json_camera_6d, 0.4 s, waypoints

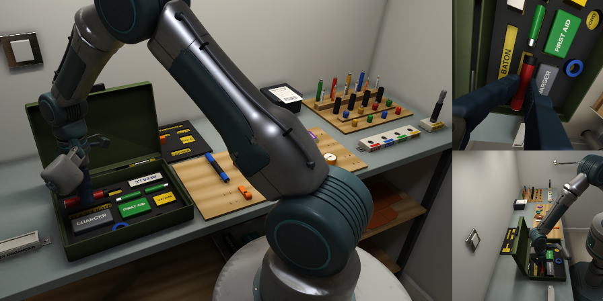R -343 119 954, 3 87 50, 46 43 -78, 16. Base. Camera 1572, 2 -82 -57
{"arm": {"position": [-0.343, 0.119, 0.954], "rotation": [0.887, -0.248, 0.390, 0.462, 0.429, -0.776], "gripper": 0.016}, "base": [0.000, 0.000, 0.000]}

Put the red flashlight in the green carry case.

{"arm": {"position": [-0.342, 0.118, 0.955], "rotation": [0.887, -0.248, 0.390, 0.462, 0.429, -0.776], "gripper": 0.012}, "base": [0.000, 0.000, 0.000]}
